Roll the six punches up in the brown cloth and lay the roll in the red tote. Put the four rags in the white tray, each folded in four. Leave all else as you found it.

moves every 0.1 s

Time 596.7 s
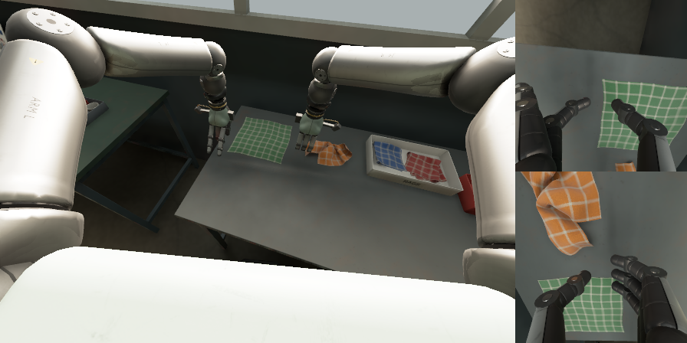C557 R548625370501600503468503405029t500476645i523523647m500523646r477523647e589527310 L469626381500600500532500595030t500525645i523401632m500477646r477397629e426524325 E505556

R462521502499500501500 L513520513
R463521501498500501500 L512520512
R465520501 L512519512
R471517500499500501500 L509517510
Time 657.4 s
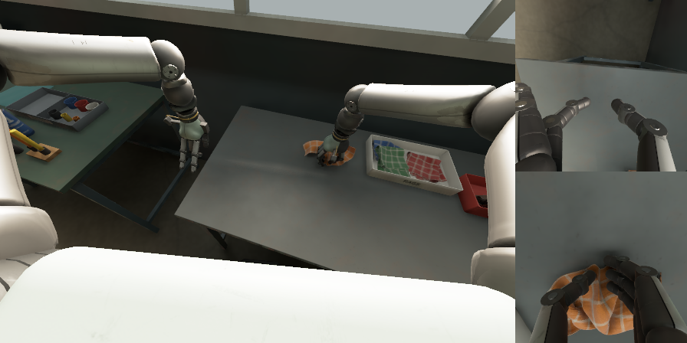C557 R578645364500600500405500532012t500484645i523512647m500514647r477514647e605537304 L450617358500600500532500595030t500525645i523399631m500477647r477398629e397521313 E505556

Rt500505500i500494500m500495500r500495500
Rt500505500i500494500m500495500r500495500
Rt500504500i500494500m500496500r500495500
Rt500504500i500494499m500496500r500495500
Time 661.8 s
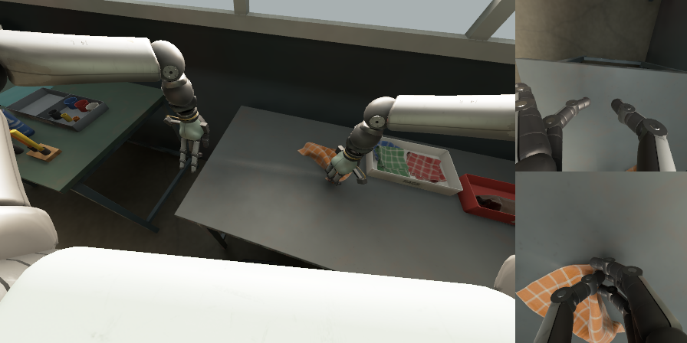C557 R578640337500600500405500467000t500497642i523494643m500509647r477496643e621531289 L450618358500600500532500595030t500525645i523399631m500477647r477398629e396521313 E505556

R496500478500486500500
R496500477500485500500e509508492
R496500478500485500500
R496500478500486500500
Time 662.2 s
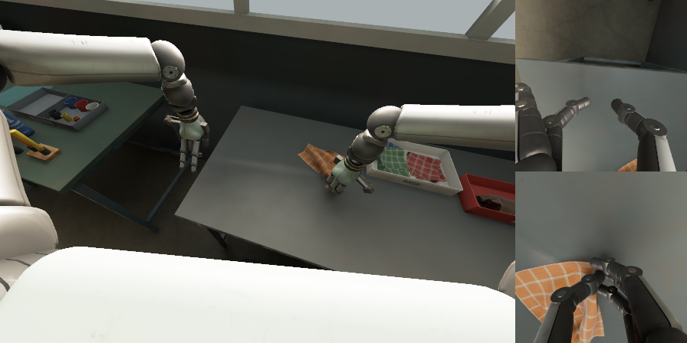C557 R576640327500600500416500445000t500497642i523494643m500509647r477496643e625532285 L450618358500600500532500595030t500525645i523399631m500477647r477398629e396521313 E505556

R496500478500486500500
R495500477500485500500
R495500477500486500500
R496500480500487500500
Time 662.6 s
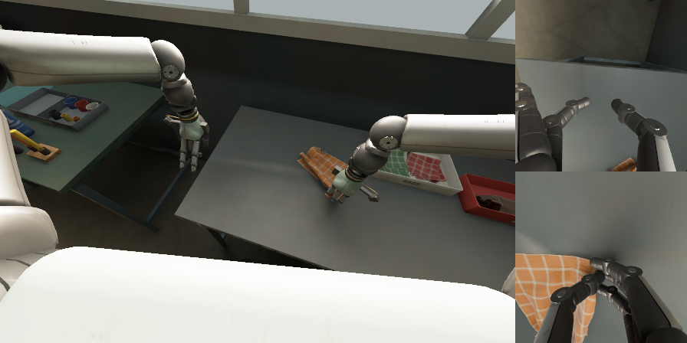C557 R574640318500600500430500429000t500497642i523494643m500509647r477496643e628533282 L450618358500600500532500595030t500525645i523399631m500477647r477398629e397521313 E505556

R497500483499489500500e504509496
R498499490500494500500e503509497
R500500496500498500500
R500499499
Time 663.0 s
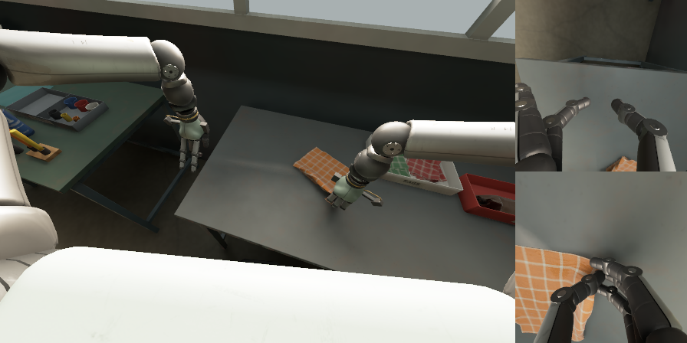C557 R573640314500600500438500422000t500497642i523494643m500509647r477496643e629535280 L450617358500600500532500595030t500525645i523399631m500477647r477398629e396521313 E505556

hold
R499499499 L501500498
R497500495500502500500 L509500494
R494501491500504500500 L518500491
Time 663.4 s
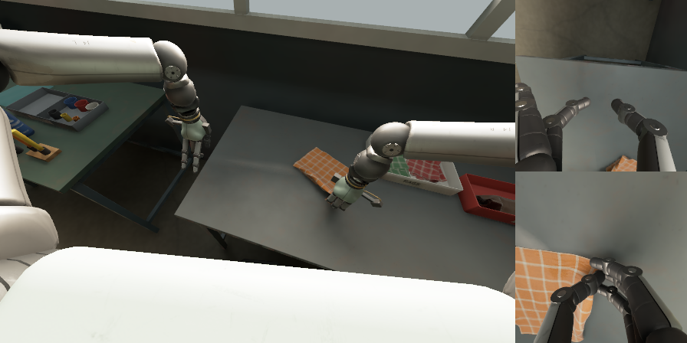C557 R573640312500600500436500423000t500497642i523494643m500509647r477496643e630535280 L453618356500600500532500595030t500525645i523399631m500477647r477398629e397521313 E505556

R492502488500505500500 L525501488e514497508
R490503487500506500500 L528501486
R490503487500506500500 L529501485
R489502486500506500500 L529502485
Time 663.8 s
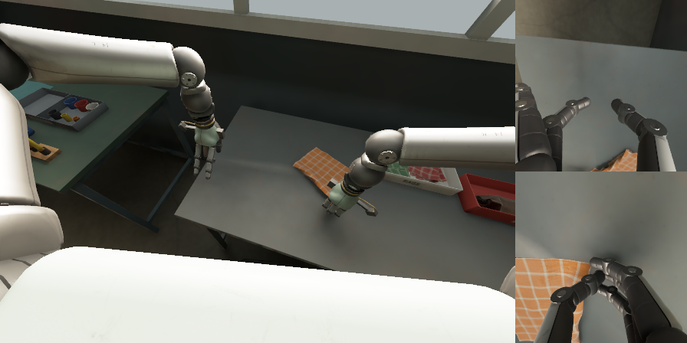C557 R568642307500600500430500429000t500497642i523494643m500509647r477496643e628536282 L464618351500600500532500595030t500525645i523399631m500477647r477398629e403520316 E505556

R490501486500505500500i500503501 L529502486
R490501486500504500500 L529501487
R490502486500504500500 L529501486
R490501486500503500500t500506497i500503500m500489496r500502500 L528501485
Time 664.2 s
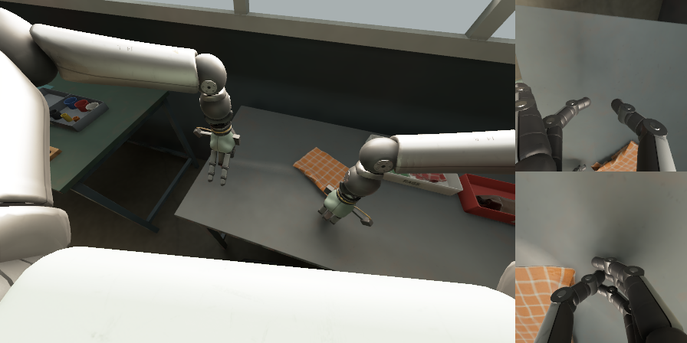C557 R564643302500600500426500433000t500497642i523496644m500509648r477496643e627537284 L477619345500600500532500595030t500525645i523399631m500477647r477398629e411521320 E505556

R490501485500503500500t500499500i500505502m500494498r500505502 L529501485e524499508
R491501486t500496501i500506502m500495498r500506502 L528501487
R492501487500502501500r500505502 L524501489
R493500490500502501500 L518501491
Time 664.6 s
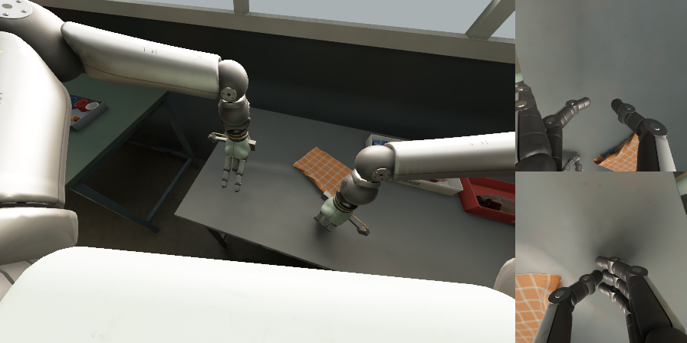C557 R560643296500600500423499436000t500493643i523502645m500508647r477502645e625539286 L488620340500600500532500595030t500525645i523399631m500477647r477398629e421520323 E505556

R496500494m500497499 L509500494
Rm500497499
R499499499 L499499499
hold
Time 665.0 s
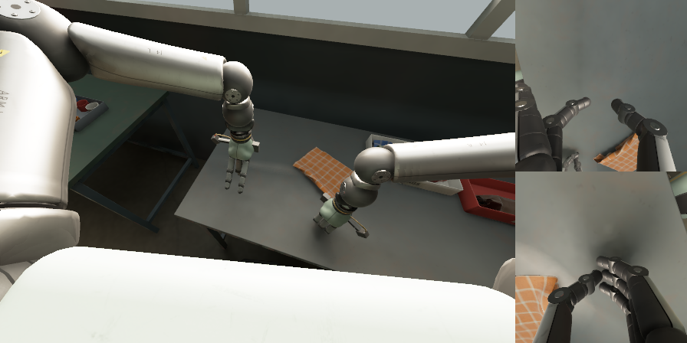C557 R560643296499600500423499436000t500493643i523502646m500508647r477502645e625539286 L490620339500600500532500595030t500525645i523399631m500477647r477398629e423521324 E505556

Rt500501500
hold
Rm500496499
L498500499
hold
Rt500502500
hold
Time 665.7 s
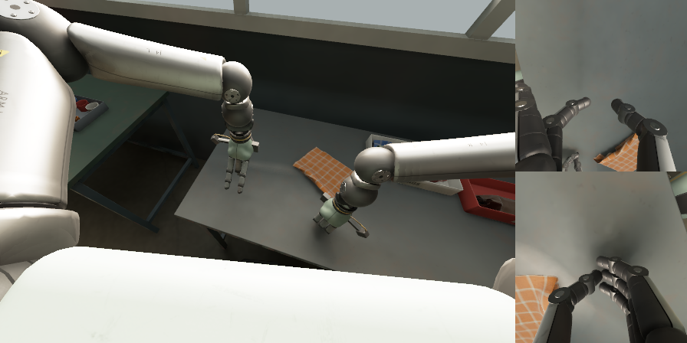C557 R560643296499600500423499436000t500493644i523502646m500507648r477502645e625539286 L489620339500600500532500595030t500525645i523399631m500477647r477398629e423521324 E505556

hold
R496496506500497499500t500499500i500502501m500498499r500502501 L496499501
R492491513500494499500t500493501i500510501m500505499r500510501 L491499504
R488487520500492500500t500485501i500518501m500512499r500518501e489487511 L486500507
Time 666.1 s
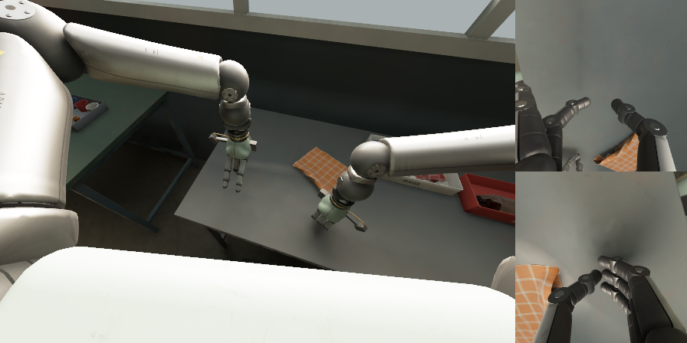C557 R558641300500600500427500432001t500490644i523507646m500509647r477507646e623538289 L487620341500600500532500595030t500525645i523399631m500477647r477398629e421521324 E505556

R486485525500489500500t500483501i500519501m500515499r500519501 L484500508500501500500
R485484527501488500500i500513500 L483500508
R485484527501488500500r500507500 L483500508
R485483527500488500500 L483500509
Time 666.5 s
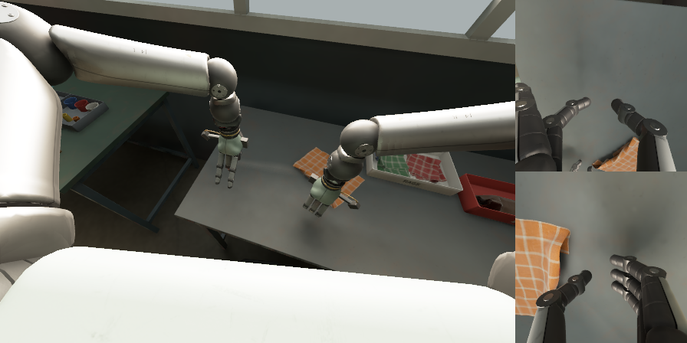C557 R552635312500600500440500420028t500476645i523522647m500522647r477523647e617532294 L480621345500600500533500595030t500525645i523399631m500477647r477398629e416521322 E505556

R485483527500488500500 L483500509
R486484527500488500500 L483500508
R486484527500488500500 L484500508500501500500
R486484526500488500500e482487510 L485500508
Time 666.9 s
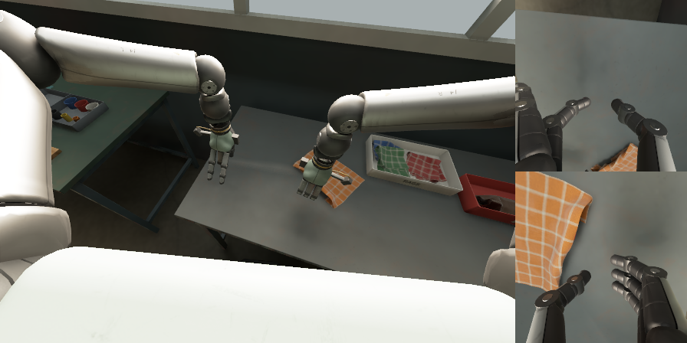C557 R546628324500600499455499411030t500475645i523523647m500523647r477523647e610528298 L474621349500600500533500594030t500525645i523399631m500477647r477398629e412522321 E505556

R487485524501489500500 L485500508
R490488519501491500500 L488500506
R493492513500494500500 L492500504
R497495506500497500500 L496499501
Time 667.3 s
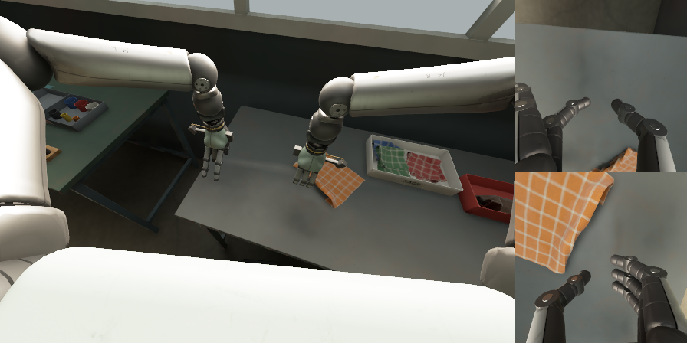C557 R543624331500600499466499406030t500475645i523523647m500523647r477523647e604524301 L469621351500600500533500594030t500525645i523399631m500477647r477398629e409522319 E505556

R499498501
hold
L501499499
hold
hold
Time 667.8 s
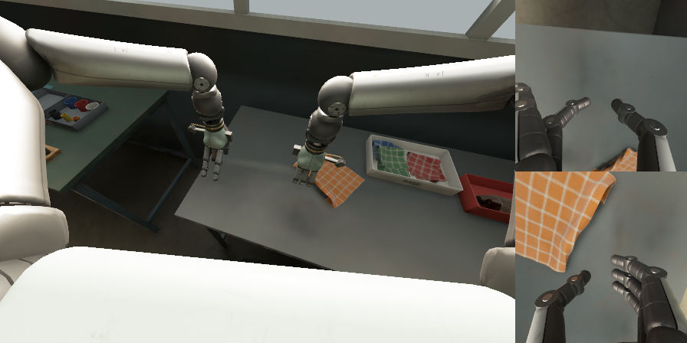C557 R542624331500600500466500406030t500475645i523523647m500523647r477523647e604524302 L469621352500600500533500594030t500525645i523399631m500477647r477398629e408522319 E505556

hold
R501500499 L501499499
hold
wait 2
B500498497
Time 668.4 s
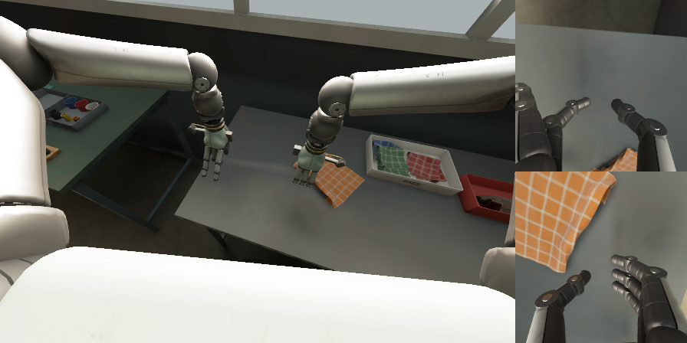C557 R543624331500600500466500406030t500475645i523523647m500523647r477523647e604524302 L469621352500600500533500594030t500525645i523399631m500477647r477398629e409522319 E505556

B500490486
B500478471
B500467456
B500458444
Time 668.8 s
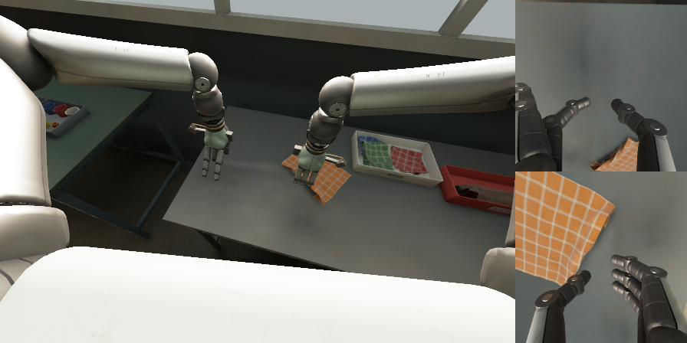C557 R544624331501600500466500406030t500475645i523523647m500523647r477523647e606524301 L471622352501600500533500594030t500525645i523399631m500477647r477398629e411522319 E505556

B499450434
B499446429
B498446428
B498448430
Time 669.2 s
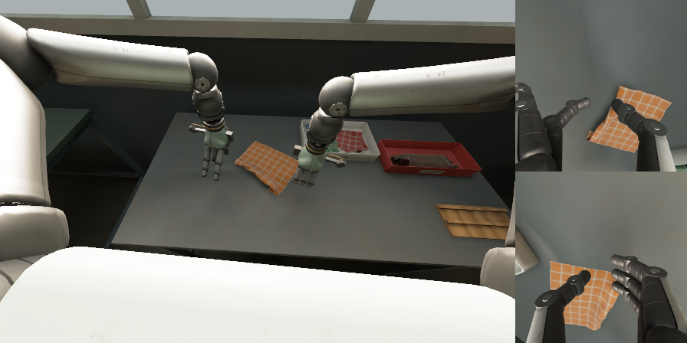C557 R543624331500600499466499406030t500475645i523523647m500523647r477523647e609524298 L469621351500600500533500594030t500525645i523399631m500477647r477398629e414522321 E505556

B498452435
B499460444
L497500499 B500467454
B500477469
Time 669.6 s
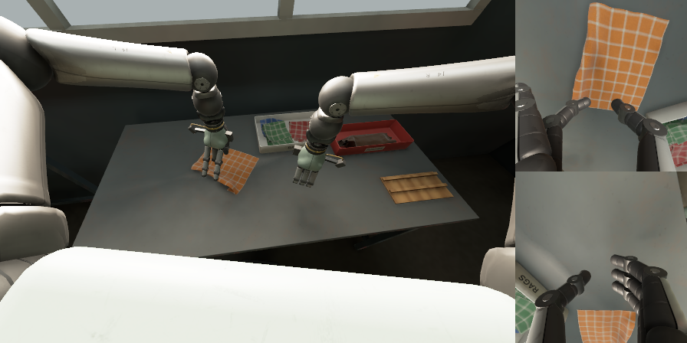C557 R542624331499600500466500406030t500475645i523523647m500523647r477523647e605524300 L469621351499600500533500594030t500525645i523399631m500477647r477398629e410522321 E505556

B500489485
hold
hold
hold
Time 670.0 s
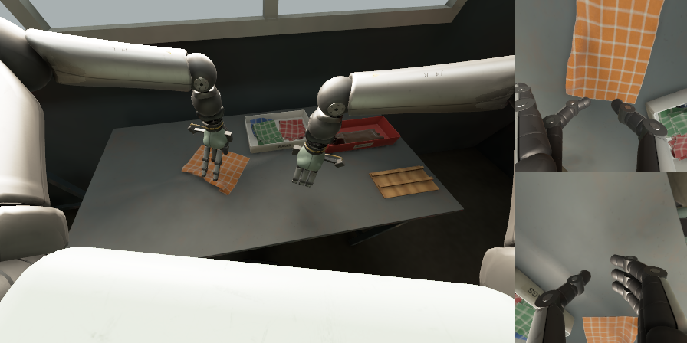C557 R542624332500600500466500406030t500475645i523523647m500523647r477523647e604524302 L469621352500600500533500594030t500525645i523399631m500477647r477398629e408522319 E505556

hold
hold
hold
hold
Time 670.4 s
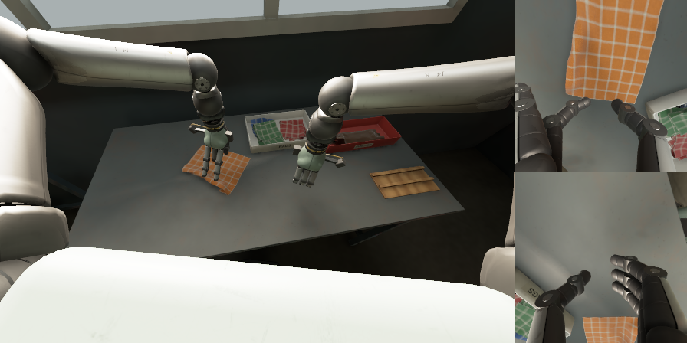C557 R542624331500600500466500406030t500475645i523523647m500523647r477523647e603524302 L469621352500600500533500594030t500525645i523399631m500477647r477398629e408522319 E505556

hold
hold
R492500504 L495501504
R483501509 L490502509
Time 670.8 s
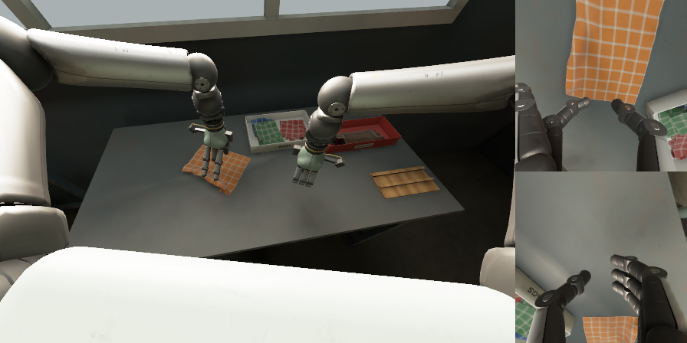C557 R541624332500600500466500406030t500475645i523523647m500523647r477523647e603524302 L469622352500600500533500594030t500525645i523399631m500477647r477398629e408522320 E505556

R474503514 L485503513
R468503517 L482504516
R466503517 L480505517
R466502518 L480505518
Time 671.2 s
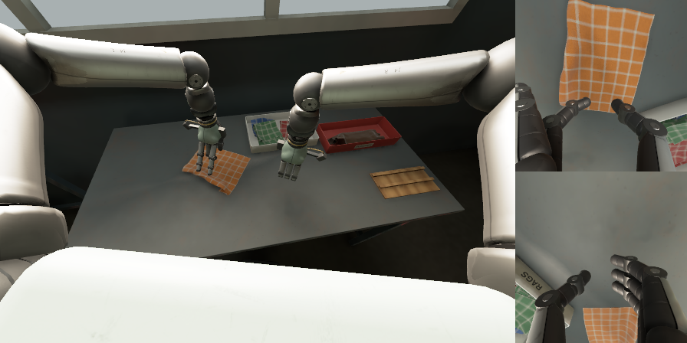C557 R529625339500600499466499406030t500475645i523523647m500523647r477523647e590526309 L462624359500600500533500594030t500525645i523399631m500477647r477398629e406524319 E505556

R467503518 L482505517
R467503517 L482504517
R468503517e463502508 L482504517
R467503518e460504507 L481504518501501500500
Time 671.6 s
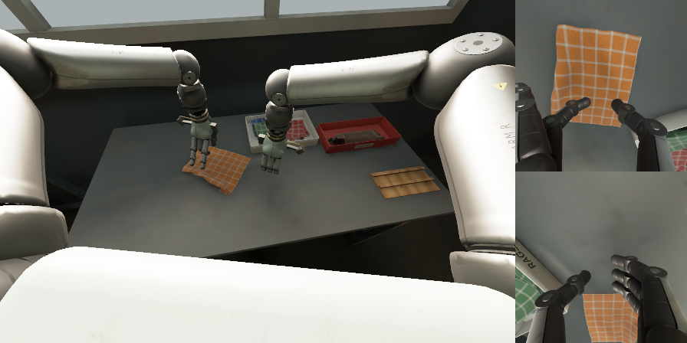C557 R515627348500600499466499406030t500475645i523523647m500523647r477523647e574528314 L454626367500600500533500594030t500525645i523399631m500477647r477398629e405526319 E505556

R468502518501501500500 L481504517
R467503518 L481504517
R468503518 L482504517
R468503518 L482505517
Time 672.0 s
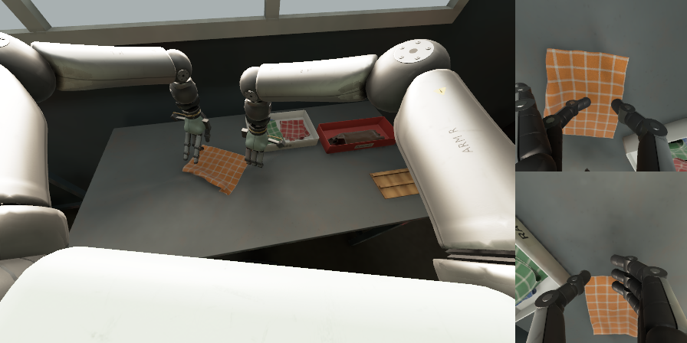C557 R502628355500600499465500406030t500475645i523523647m500523647r477523647e557531316 L446628374500600500534500594030t500525645i523399631m500477647r477398629e406527319 E505556

R470502517 L483504516
R471502516 L484503516
R476501512 L487502513
R483501508 L491502508
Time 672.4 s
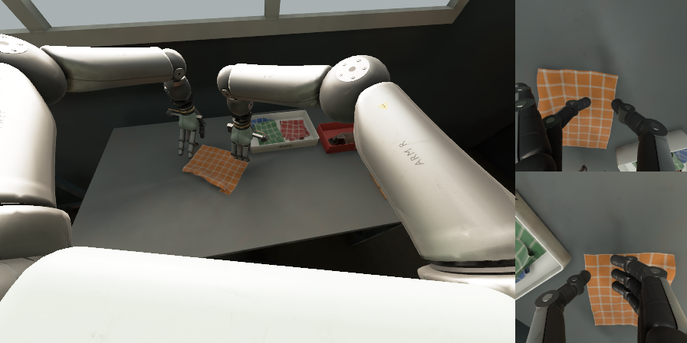C557 R488630364500600499466499406030t500475645i523523647m500523647r477523647e539535314 L439631383501600500534500594030t500525645i523399631m500477647r477398629e408529320 E505556

R492500504 L496500503
R499499500
hold
hold
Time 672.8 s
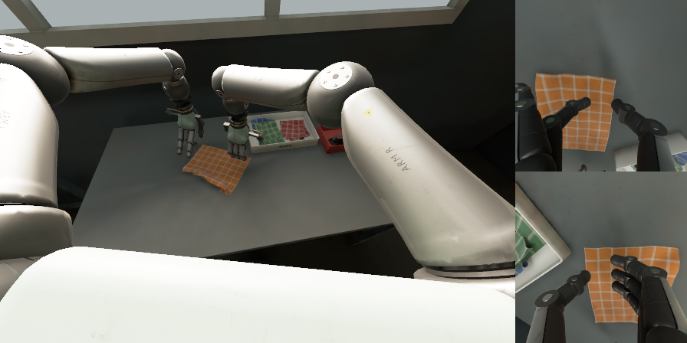C557 R486630365500600500465500406030t500475645i523523647m500523647r477523647e535536313 L437631384500600500534500594030t500525645i523399631m500477647r477398629e408530320 E505556

hold
hold
R502499498
R503499498
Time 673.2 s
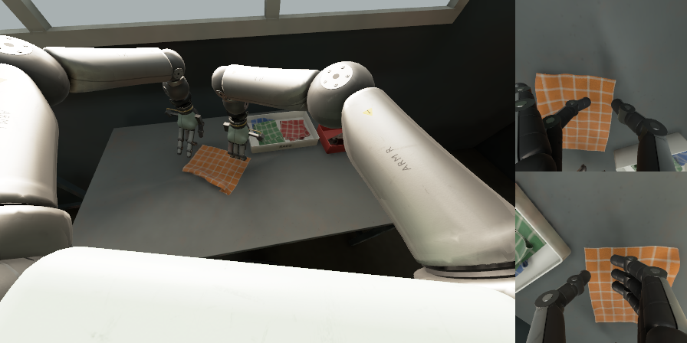C557 R486630365500600500465500406030t500475645i523523647m500523647r477523647e535536313 L437631384500600500534500594030t500525645i523399631m500477647r477398629e408530320 E505556

R503499498
hold
hold
R500506498 L501506499
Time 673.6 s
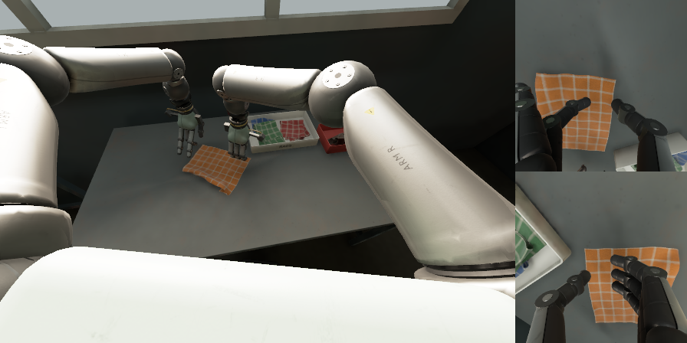C557 R486630365500600500465500406030t500475645i523523647m500523647r477523647e536536313 L437631384500600500534500594030t500525645i523399631m500477647r477398629e408530320 E505556

R500513499 L501513498
R500516499 L501517498
R499517499 L500518498
R499518499 L501518498e505516504
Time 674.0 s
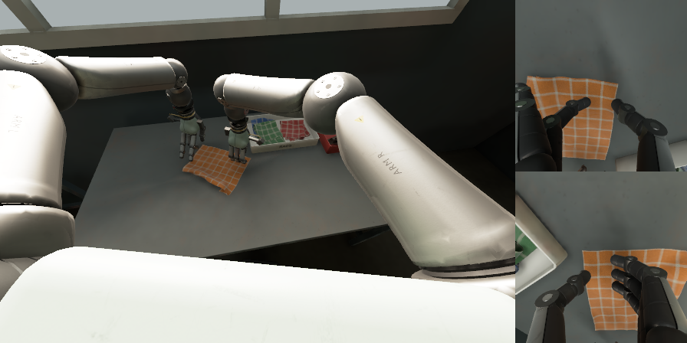C557 R485637365500600500466500406030t500475645i523523647m500523647r477523647e534541313 L437638384500600500534500594030t500525645i523399631m500477647r477398629e409534321 E505556

R500516499 L501517498e503516503
R500515499 L501515498e504514503
R501513498 L501513498
R501507498 L501506498
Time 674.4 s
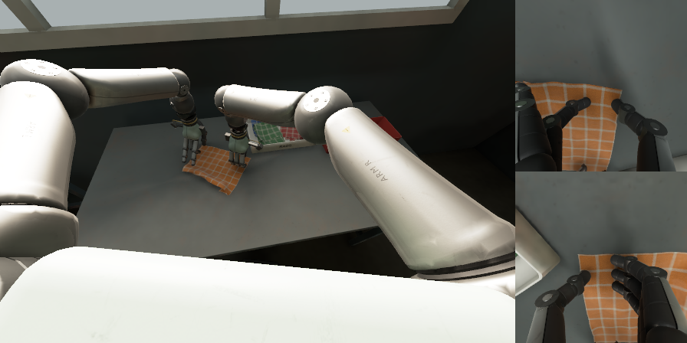C557 R485644366500600500465500406030t500475645i523523647m500523647r477523647e531546312 L437645383500600500534500594030t500525645i523399631m500477647r477398629e409539322 E505556

hold
L501498499
hold
L501499499
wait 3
L502498498
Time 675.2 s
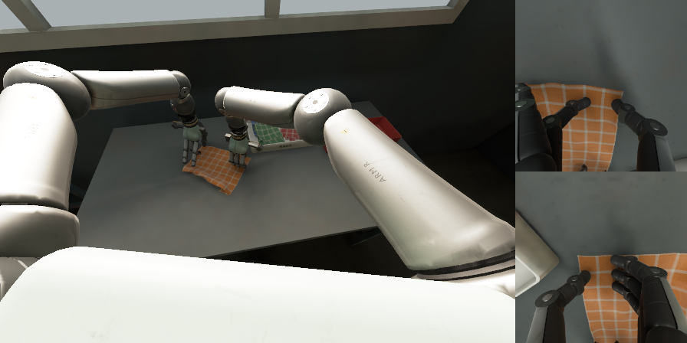C557 R485644366500600500465500406030t500475645i523523647m500523647r477523647e531546312 L437646383500600500534500594030t500525645i523399631m500477647r477398629e409539322 E505556

hold
L501499499
hold
R501500498 L501500499
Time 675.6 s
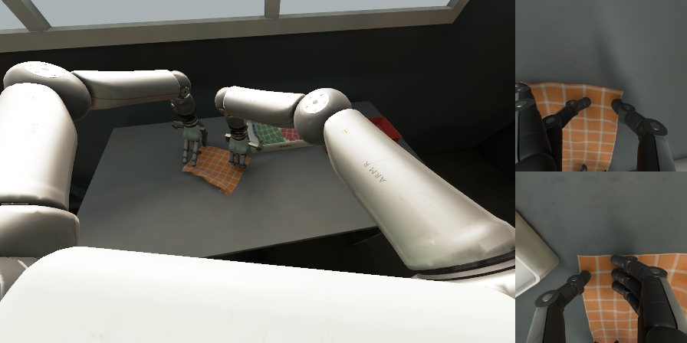C557 R485644366500600500465500406030t500475645i523523647m500523647r477523647e531546312 L438646383500600500534500594030t500525645i523399631m500477647r477398629e409539322 E505556

R501502498 L501502499
R501504497 L501504498
R502504498 L500504498
R502504498 L500504499
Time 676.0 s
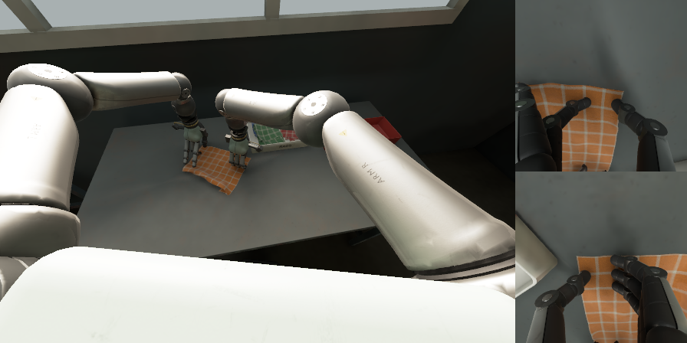C557 R485646366500600500465500406030t500475645i523522646m500523646r477523647e531547312 L438647384500600500534500594030t500525645i523399631m500478646r477398629e410540323 E505556

hold
R502503498 L501503499
Ri500501501
hold
Lm500499501
Rt500501500i500502501
Lt500501500m500499502
hold
Rt500503500i500497500m500497500r500497500 Lt500497500i500498498m500502501
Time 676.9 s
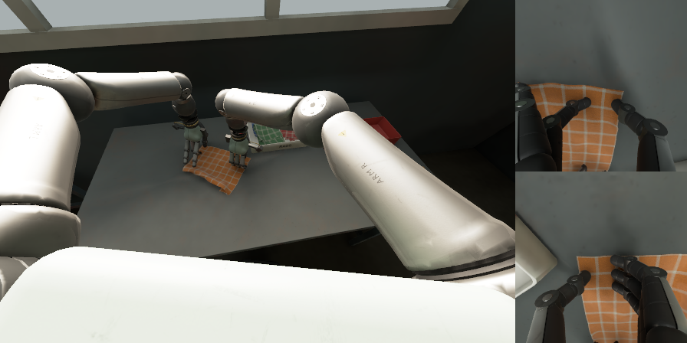C557 R485645366500600500465500406029t500476645i523522646m500523646r477523646e530547312 L438647384500600500534500594030t500525645i523399631m500477646r477398629e410540323 E505556

R501502498t500505500i500496500m500496500r500495500 L500502499t500495500m500504500
Ri500496500m500496500 Lm500504500
Rt500505500i500496500m500496500r500495500 Lt500495500m500504500
Rt500504500i500496500m500496500r500495500 Lt500495500m500503501
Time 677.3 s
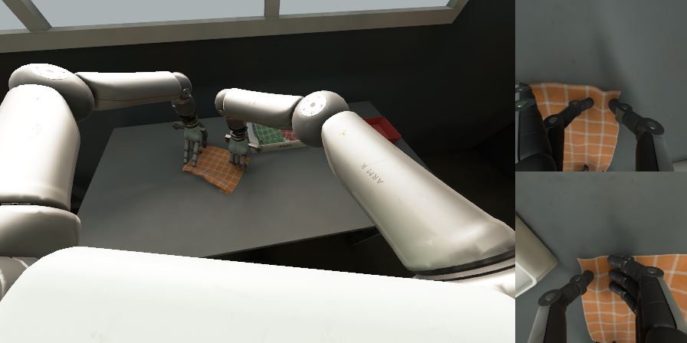C557 R485645366500600500465500406020t500480645i523518646m500518646r477518646e530547312 L438647384500600500534500594020t500520645i523400632m500482646r477398629e410540323 E505556

R502502498t500504500i500496500m500496500 Lm500503501
Rt500504500i500496500m500496500r500495500 L500503498t500496500m500503501
Rt500504500i500496500m500496500r500496500 Lt500496500m500504500
Rt500504500m500496500r500496500 L501502499t500496501m500503501
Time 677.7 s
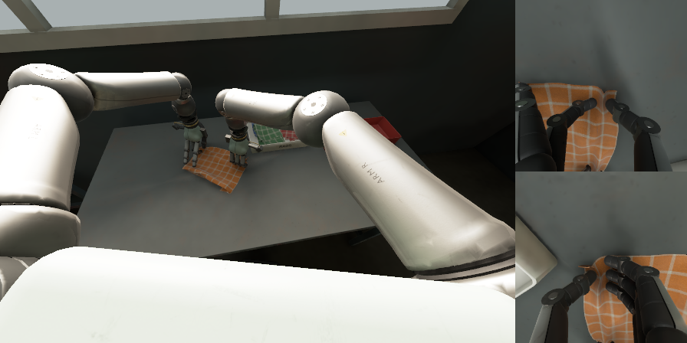C557 R485646366500600500465500406012t500484644i523513646m500514646r477513646e531547312 L438647384500600500534500594012t500516645i523400632m500486646r477398629e410540323 E505556

Rt500504500i500497500m500496500r500496500 Lt500496501m500503501
Ri500497501m500496501r500496501 L500503498t500496500m500503501
R501503498t500503501i500497501m500496501r500496501 Lt500495500m500504501
Rt500503500i500496500m500496500r500495500 Lt500495500m500504500
